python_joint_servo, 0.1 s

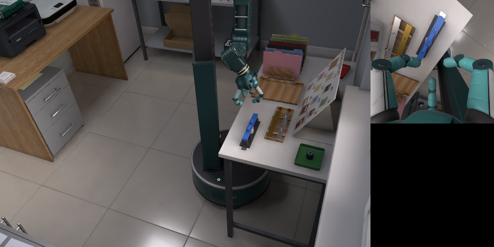R joints 104 1 114 42 -105 111, 74 -308 955, 0 0 -100, -94 34 0, 52, tips 0 -34 139, 29 17 139, -29 17 139. Torso joints 813. Base. Camera -29 -1585 1986, -11 74 -67, 99 5 -11
arm.servo_j([1.820, 0.014, 1.994, 0.727, -1.837, 1.935])
arm.gripper.move(0.052)
arm.move_thumb(0.000, -0.034, 0.139)
arm.move_index(0.029, 0.017, 0.139)
arm.move_middle(-0.029, 0.017, 0.139)
torso.move(0.813)
base.move(0.000, 0.000, 0.000)

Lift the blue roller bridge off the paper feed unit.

arm.servo_j([1.821, 0.017, 2.001, 0.729, -1.846, 1.941])
arm.move_index(0.030, 0.017, 0.139)
arm.move_middle(-0.030, 0.017, 0.139)
torso.move(0.798)
